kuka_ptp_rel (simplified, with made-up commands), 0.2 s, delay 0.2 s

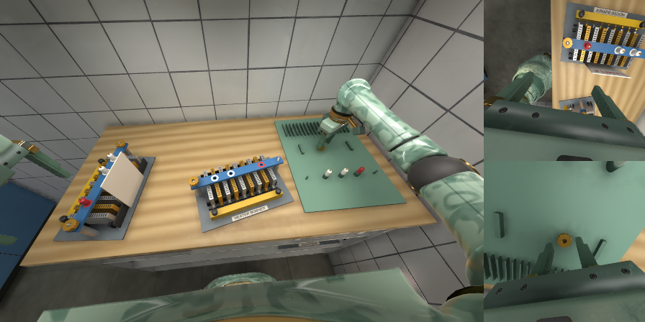R joints 61 40 -42 69 98 -122 -152, 569 -377 49, 0 0 -100, -48 88 0, 42. L joints 62 85 -31 139 157 -136 6, 301 343 248, 1 0 -100, 98 -18 1, 110. Torso joints 308. Base. Camera 152 -7 516, 61 -6 -79, -10 -100 0

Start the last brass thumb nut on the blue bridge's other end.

R: PTP_REL {A1 -0.08, A2 -0.44, A3 0.07, A4 -0.92, A5 -0.83, A6 0.69, A7 -0.90}
L: PTP_REL {A1 0.45, A2 -0.87, A3 -0.62, A4 -0.04, A5 0.02, A6 -0.61, A7 2.52}
L: GRIP(70.0)
